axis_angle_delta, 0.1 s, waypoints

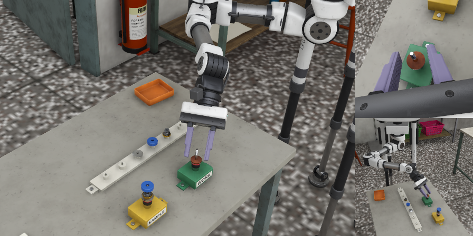R 797 241 78, 47 56 -68, 77 -64 0, 38. Base. Camera 1287 1010 909, -38 -68 -62, -89 46 4

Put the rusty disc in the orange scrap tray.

position: 0.0 0.0 -0.1; rotation: -0.26 0.37 -0.89 0.1; gripper: 3.0
base: 0.1 0.0 0.0
